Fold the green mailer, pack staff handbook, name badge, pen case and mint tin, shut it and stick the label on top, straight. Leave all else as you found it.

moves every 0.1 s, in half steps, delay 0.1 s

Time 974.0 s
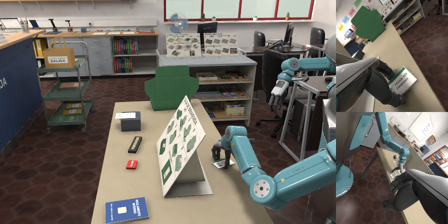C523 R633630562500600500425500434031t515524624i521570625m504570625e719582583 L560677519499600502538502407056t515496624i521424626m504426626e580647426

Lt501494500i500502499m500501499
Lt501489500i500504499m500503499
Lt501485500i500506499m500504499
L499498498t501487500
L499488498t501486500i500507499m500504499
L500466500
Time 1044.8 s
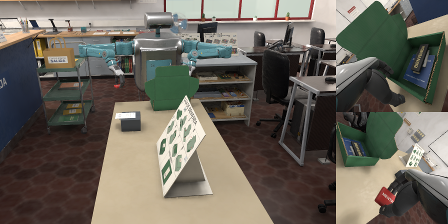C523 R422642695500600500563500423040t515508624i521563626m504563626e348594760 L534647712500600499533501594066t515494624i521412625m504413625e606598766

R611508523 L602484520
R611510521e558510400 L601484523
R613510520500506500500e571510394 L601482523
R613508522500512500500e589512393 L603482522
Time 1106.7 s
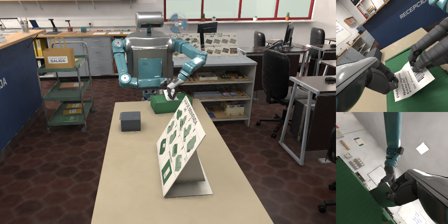C523 R502653699508545411521412458000t515543623i520552624m503551626e419648746 L507658680497600509587498549000t514459623i522450625m504452624e558606750

L503510501t504474487i498517491m501507496
Lt505468482i497521488m501509495
R500498500t502515494i500490496m501493497
R502496499t499500500i500499500m500499500 Lt506470484i498522488
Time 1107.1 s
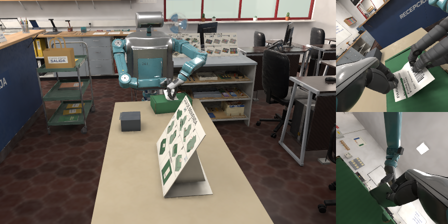C523 R502653699508545411521412458000t515543623i520552624m503551626e419648746 L506658680497600509587498549000t514456622i521451625m505453623e558606750

R501494497t500499500i500501500m500501500
R503494497t500499500i499502500m500502500 Lt506472485
R503494497t500499499m500502499
R501494497t500498500i500503500m500503500
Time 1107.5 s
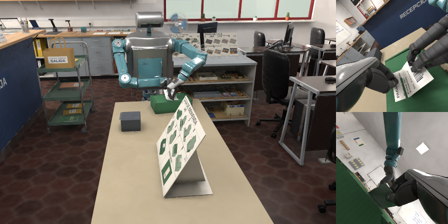C523 R502652698508545411521412458000t515540624i520554625m503553626e419648746 L506658680497600509587498549000t513454622i521452625m504453623e558606750

R501494497t500490500i501509500m500511499 Lt505475486i498519490m501507496
R501494497t501483500i501515500m500514499 Lt504482490i499513493m500504498
R501494497t501478500i501516501m501514500 Lt503490495i500508497m500501500
Rt501480500i500510501m501510501 Lt502498498i502503499m500499501
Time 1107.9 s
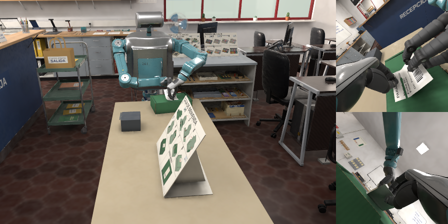C523 R502651698508545411521412458016t515531624i521563625m503562625e420648746 L506658680497600509587498549000t512455622i520451625m503453623e558606750

R501500497t500486499 Lt502503500i504499501m500497502
Ri500501500m500503500 Lt500503500
Rt499497500 Li501498501
Rt499501500
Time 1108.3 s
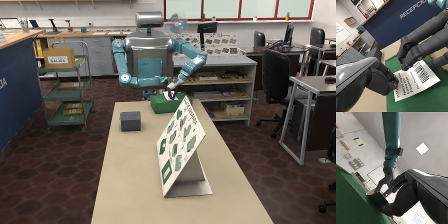C523 R502650698508545411521412458046t516512623i521572625m504572626e420648746 L507658680497600509587498549000t514459622i522451625m503452623e558606750

R499500503t499504501
R497500512t499505501 Lm499496502
R493500520t499506501e496502500
R494500526t498506500
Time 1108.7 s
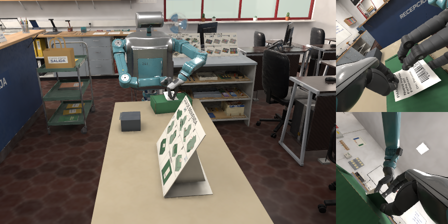C523 R502650698508545411521412458044t516514624i521573625m504573625e419648746 L507658680497600509587498549000t514459622i523451625m503452623e558606750

R478492531t498505500 Lm499497502
R447484540504498500500t498504499 Li500499500
R423474533512492502500t499503499e420502486
R412468509523486503500e398488474 Lm500498502
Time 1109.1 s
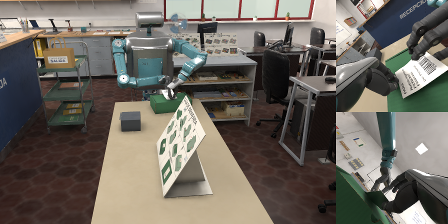C523 R497649705509545411521412457038t514520624i521573625m504573625e414649746 L506658680497600509587498549000t513459622i523450626m503451624e558607750

R409466486530482505500t500501500e386472472 Li499500500
R408468478531480507500e380462477 Lt500499500m500498502
R407472476530480505500e377450482 Li499501500
R410476473530482505500t501500501e376438489
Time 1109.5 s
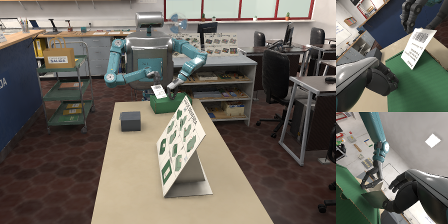C523 R478643705518562423530422444036t514522624i521573625m504573625e391644741 L506658680497600509587498549000t513459622i522450626m503452624e558607750

R411478470532482504500e374426501
R410478471532480504500t501499500e374414514
R410480471532480504500e377406528 Lt499499500m500498502
R411482470533480506500 Lm500499501
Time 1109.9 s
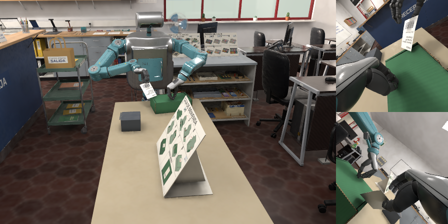C523 R459638700525578442541437434036t515522625i521573625m504573625e365629741 L506658680497600509587498549000t513459622i522450626m503452624e559607750

R432484477526484504500t500499500 Lt499498500i500502500
R465490489513492501500
hold
hold
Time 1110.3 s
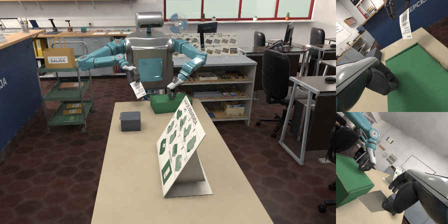C523 R446635696528587459550450429037t515521624i521573625m504573625e348614748 L506658680497600509587498549000t513459623i522450625m504452624e558607750

hold
hold
Li499502499
R501502497
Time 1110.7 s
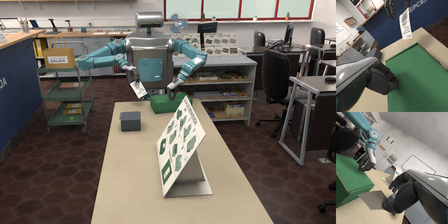C523 R446635696528587459549450429037t515520624i521573625m504573625e348614748 L506658680497600509587498549000t513459623i522450625m504452624e558607750

hold
hold
hold
hold
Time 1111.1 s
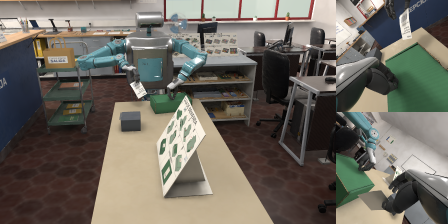C523 R446636696528587459549450429037t515520624i521573625m504573625e348614747 L506658680497600509587498549000t513459623i522450625m504452624e558607750

hold
R502492499i500497500m500497500 L514468503
R502484499i500495500m500495500 L530430505
R500478500m500495500 L560426509
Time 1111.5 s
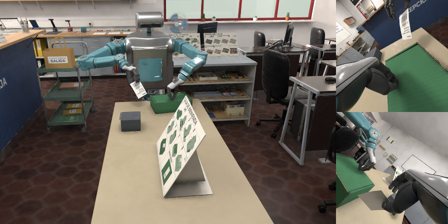C523 R446635696528587459549450429037t515520624i521572625m504572625e348614747 L507657680497599510587497549000t513459623i522450625m503451625e559606750

R498478501i500495500m500495500 L589454517
R500480500i500495500m500495500 L608472515e545482531
R502480499i500495500m500495500 L610478514e540482529
R500480500i500495500m500495500 L611480516
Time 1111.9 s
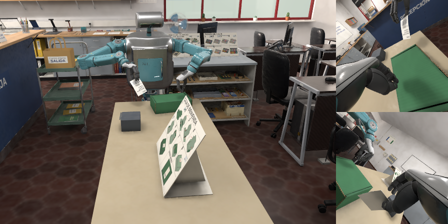C523 R446631696528587459549450429030t515520624i521566625m504566625e348612746 L524645683497600510587498549000t513459623i522450625m503451625e568601755

R500480500i500495500m500495500 L602482516
Ri500495500m500495500 L565488510t500499500
R500496500i500495500m500494500 L523496503m501501500
Ri500495500m500494500 L502500499
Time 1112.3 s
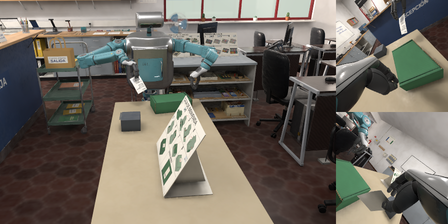C523 R446627696528587459549450429024t515520624i521560626m504559626e349611745 L544641685497599510587498549000t513459623i522450625m503451625e574599760

Ri500494500m500494500
Ri500494500m500495500
Rt500507499i500497499m500499499
Rt501518496i499492495m500497497 Lt500498500
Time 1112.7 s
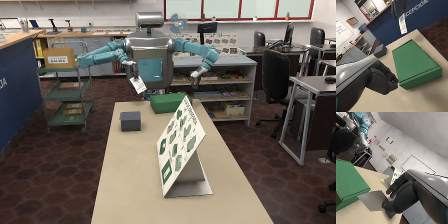C523 R446627696528587459549450429017t515520624i521553626m504552626e348611745 L544641685497599510587498549000t513459623i522450625m504451625e574599760

Rt502529492i499486492m501494496
Rt503531488i499483490m501491495 Lt500498499
Rt503522491
Rt503524490i498483492m500490496
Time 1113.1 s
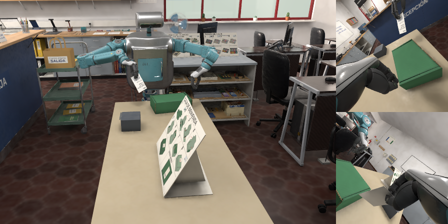C523 R446627696528587459549450429000t516536621i521546622m505549623e348611746 L544641685497599510587498549000t513459623i522450625m504451625e574599760

Ri498482491m500490496
Rt503525489i498480490m500489496
Rt503527488i497479489m501489495
Rt504528487i497479489m502489495
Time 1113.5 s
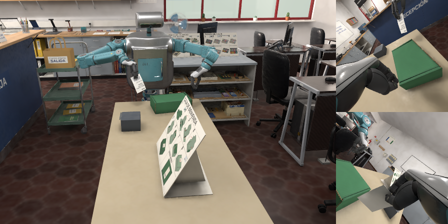C523 R446627696528587459549450429000t516536622i521545623m503547624e348611746 L544641685497599510587498549000t513459623i522450625m504451625e574599760

R500498500
hold
hold
hold
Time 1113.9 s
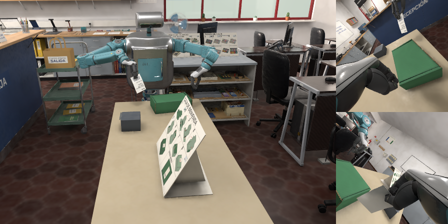C523 R446627696528587459549450429000t516535623i521544624m504545624e348611745 L544641685497599510587498549000t513459623i522450625m504451625e574599760

R540502498492510501500 Lt500498500
R583502496486520502500e603542426
R606500494481524501500e637546418
R604496493478524500500e646540434
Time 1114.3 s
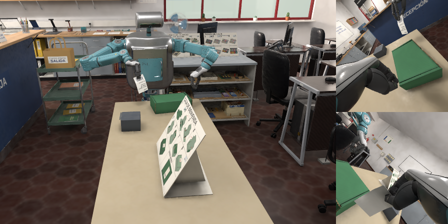C523 R454627695525585453545447428000t516535623i521544624m504545624e358615738 L544641685497599510587497549000t513459623i522450625m504451625e573599760

R602498496478524500500e650534450
R602498496479524502500e650522465
R604500495479524502500e650512480
R604500495481524501500e645506493
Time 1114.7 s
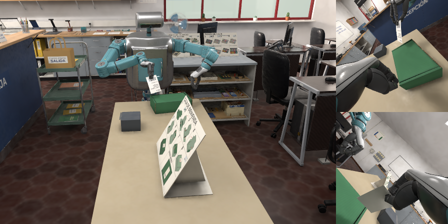C523 R475626693515577438533437430000t516535623i521544624m504545624e389622727 L544641685497599510587497549000t513459623i522450625m504451625e574599760

R602502496481524501500e640502508
R600508495481524501500e630498519
R584530497483518501500e602506526
R562548498489512500500
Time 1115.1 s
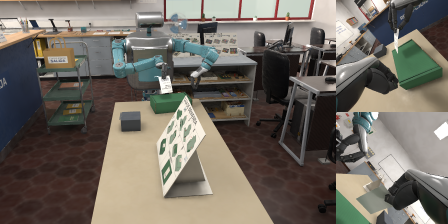C523 R496627692501568427522428434000t516535623i521544624m504545624e418622728 L544641685497599510587497549000t513459623i522450625m504451625e573599760

R532538498494504500500
R510516498 Lt500497499
hold
hold
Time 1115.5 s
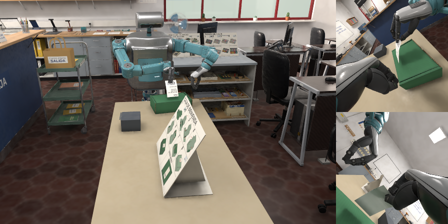C523 R504633691497563423519424437000t516535623i521544624m504545624e428625732 L544641685497599510587497549000t513459623i522450625m504450625e574599760

hold
R502518495 L477504492
R502534490498498501500i497479488 L454506484
R498538501487498499500e495528513 L442508481
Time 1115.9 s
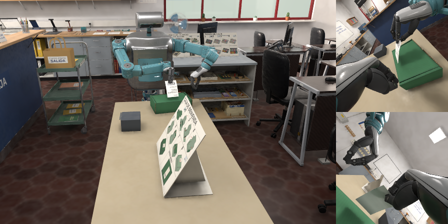C523 R504634691497564423519425437000t516535623i521544624m504545624e428625732 L543642685497599510587498549000t513458623i522450625m504450625e573599759

R494534516476498495500e491542521 L443508483
R495530528471498493500e493552529 L443508483
R493532531473500492500e494552533 L442508481
R491534530482500494500e494548533 L444508480
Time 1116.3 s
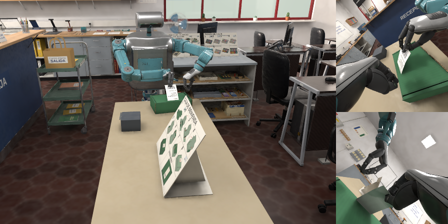C523 R504641693500552415518416449000t516535623i521544623m504545624e426633736 L531643681497599510587497549000t513458623i522450625m504450625e567600755

R492534527493500499500e493544531 L445508482500498500500
R494536522e492542532 L445508482
R495536519e494538533 L444506480
R497524512e496524521 L442506481
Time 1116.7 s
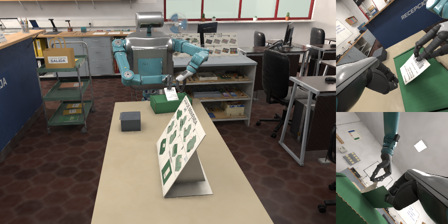C523 R502648698501545411516412455000t516535623i521544623m504545624e425643743 L519645677497599510587497550000t513458623i522450625m504450625e560600750

L447506483
R500502500 L468506490
hold
L498500501
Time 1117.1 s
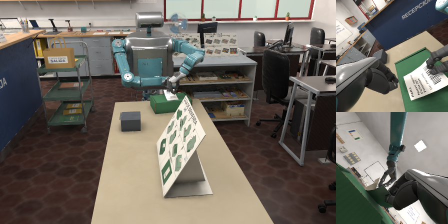C523 R502651700501545411516412455000t516535623i521544623m504545624e424646745 L509646674497599510587497550000t513458623i522450625m504450625e553600746

L500500500
hold
L499508507
R499500498500502500500e503506507 L493520520503500501500
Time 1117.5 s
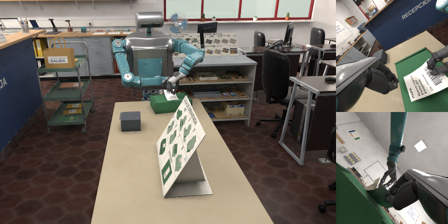C523 R502651700501545411516412455000t516535623i521544623m504545624e424646745 L508646674497599510587497550000t513458623i522450625m504450625e553600746

R501502497503502501500e503512512 L492530532504500500500
R502506499507502501500e502512514 L492534534505500502500
R501506502510500502500t503529487m502490494 L493532529
R499508503510500504500 L494526518503500501500
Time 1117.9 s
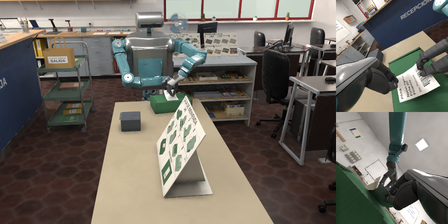C523 R502652700499548412516414452000t516535623i521544623m504545624e425648747 L507653680496599513586497550000t513458623i522450625m504450625e558604749

R498508501508500503500 L497524508
R499504498504500500500 L501522502e500504500
L501520502
L501520502
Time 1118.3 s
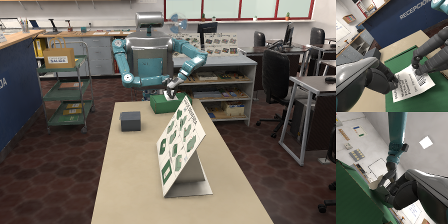C523 R502653700499552415517416448000t516535623i521544623m504544624e424648748 L506658682497599514587496550000t513458623i522450625m504450625e559606750

L500518500
hold
Lt500498499
Lm499498502
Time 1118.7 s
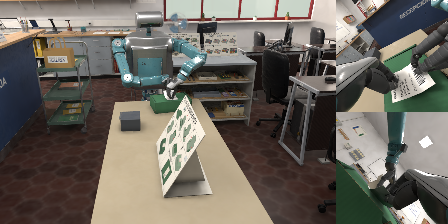C523 R501653700499552415517416448000t516535623i521544623m504544624e424648748 L506658682496599513587497550000t514459623i522450625m504453623e559606750

hold
hold
L505502502
L504492505
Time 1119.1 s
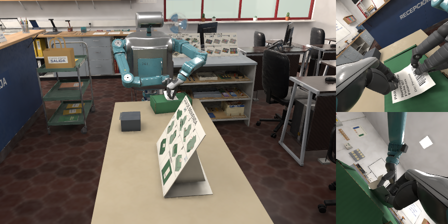C523 R501653700499552415517416448000t516535623i521544623m504544624e424648748 L506658682496599513587497550000t514459623i522450625m504453623e559606750

L499490513503500501500
L494492522505500502500t501498499
L491494530
R500504500 L493498529504500500500
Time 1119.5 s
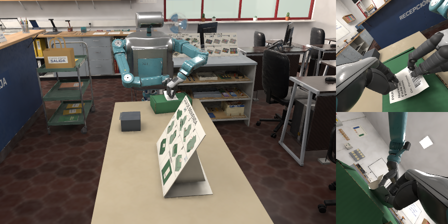C523 R502653700499552415517416448000t516535623i521544623m504544624e424648748 L505657685496599515587496550000t513459623i522450625m503451625e561606751

L495506519
R502506499 L499514507
L500518500
Rt503530486m502490493 L500518500
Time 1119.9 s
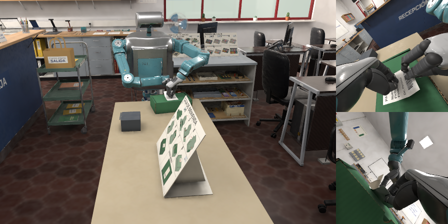C523 R502654700498552415517416448000t516535623i521544623m504544624e424648748 L504658689496599516587495550000t513459623i522450625m503451625e563607753

L501518502
Lt501492498i499505499m500501500
Lt503479492i498513495m501504498
Lt505468484i497520489m501508495
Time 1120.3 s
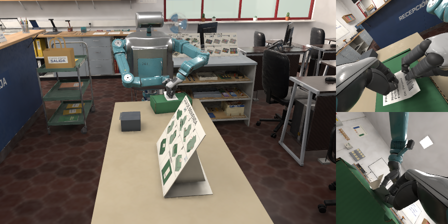C523 R502654700499552415517416448000t516534623i521543623m504544624e425648748 L504658689495599516587496550000t513459623i521452625m504453624e563607753

Lt506468483i498521488m501509495
Lm502508495
R500498500
hold
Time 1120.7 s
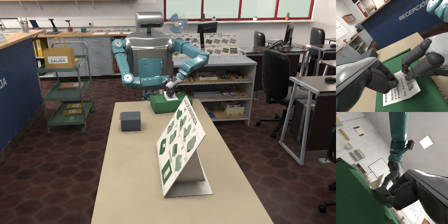C523 R502654700499552415517416448000t516534623i521543623m504544624e425648748 L504658688495599516587496550000t514455622i521452625m507452624e563607753

hold
R502498499t501516495i499489495m501495497
R502496499t499500500i500499500m500499500 Lt505471484
R501494497t500499500i500501500m500501500
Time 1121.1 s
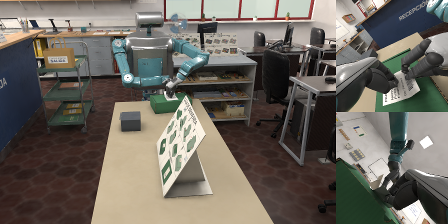C523 R502654700499552415517416448000t515534623i520544623m505544624e425648748 L504658688495599516587496550000t514455622i521452625m507452624e563607753

R501494497t500499500i501502501m499502500 Lt504477489i498516492m497506497
R501496497t500500499i500503501m500503500 Lt502485493i499511495m497503499
R501496497t500500499i500505501m500504500 Lt501493496i500505497m497500500
Rt500494499i500514502m500513500 Lt501502500i500499500m499497502
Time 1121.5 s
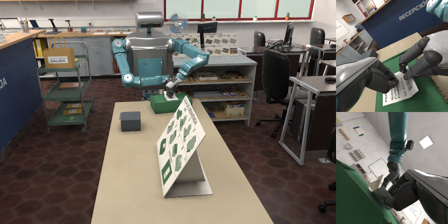C523 R502653699499552415517416448001t516530624i520544623m504547624e425648748 L504658688495599516587496550000t513454622i522453624m504452623e563607753

Rt500488500i500518502m500515501 Lt500504500i500497501m499496502
R499500507t499489500i501519501m500514501 Lm499496503
R495500515t499491500i501513500m500511501 Lt500503500
R495500519t499496500
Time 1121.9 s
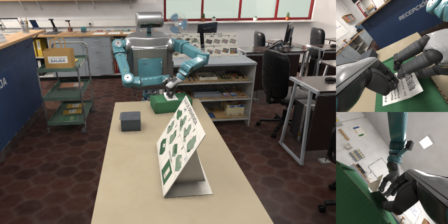C523 R502653700499552415517416448030t517518624i521563625m504562625e425648748 L504659689495599516587496550000t513457622i522452625m503452623e563607753

R496498521t498498500
R498498516t497500500 L504514500i501498501m499495503
Rt497501500
Rt496502500
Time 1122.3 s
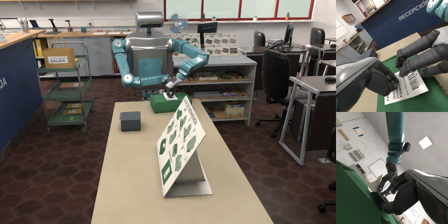C523 R501653702499552414517416449037t517516624i521567625m504568625e424649748 L504659689495599516587496550000t514459622i523451625m503453623e563607753

Rt496503500 Lm499494504
R499500503
Rt497503500
hold
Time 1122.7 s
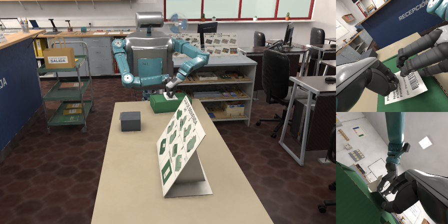C523 R501652703499552415517416449034t515518625i521567625m504568625e424649749 L504659689495599516587496550000t514459622i523451625m504453623e563607753

Lm498494504
R499500503 Lt500502500i500498501
R496498510
R495496519
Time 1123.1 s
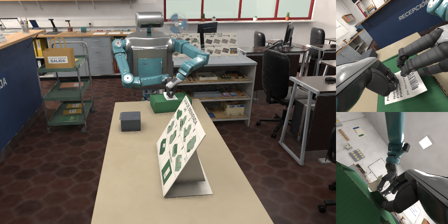C523 R501652703499552415517416448032t515520625i521567625m504568625e424649749 L504659689495599516587496550000t514459621i523452625m503454623e563607753

R493496529t497501499 Lt500501500
R493496529
R495500515t500501500
Rt502502500 Li500499500
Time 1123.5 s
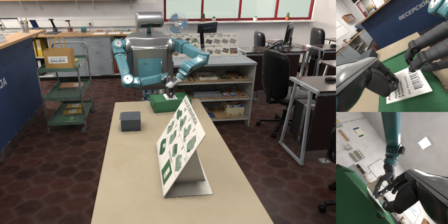C523 R499652708499552415517416448032t513521624i521567625m504568625e423650750 L504659689496599516587496550000t514460621i523451625m503454623e563607753

Rt502503500
Rt501504500 Li500499500m499493504
Rt501504500
hold
hold
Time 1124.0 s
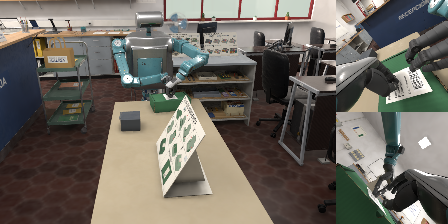C523 R499652708499552415517416448027t515525624i521567625m504568625e423651750 L504659689496599516587496550000t514461621i522452625m504454622e563607753

R501502497t500501500
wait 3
R462480497503498501500
R421462492507496501500e421496468
R402460485518488501500e392488461
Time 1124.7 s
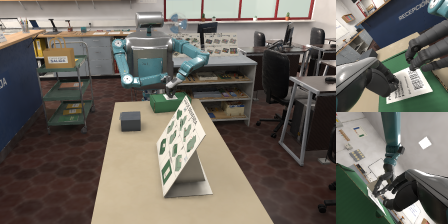C523 R497651708499553415517416448026t515526624i521567625m504568625e421651749 L504659689496599516587496550000t514461621i522452625m504454622e563607753

R405468479527480502500e381482465 L504510500i500498501
R406472477529476503500e374474473 L504496500
R405478475532476504500e369464483 L502482506m499494504
R405480475532476504500e366450491 L493482529498500501500t500499500e524484516
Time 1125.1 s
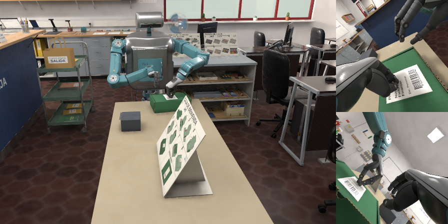C523 R477644705508566426526426437026t515526624i521567625m504568625e396647742 L504658689496599516587495550000t514461621i522451625m503453623e563607753

R405482475531476502500e362436502 L485490556493502499500t502487496i499508497m500503498e540486529
R407486474531476502500e362424512 L482500571490502498500t503476489i498516492m501509495e545492535
R406486472532476504500e366410526 L482502566491502499500t504474486i498518490m501510494
R406486472532476504500e376402539 L487508542t504484492i499513493m501505497
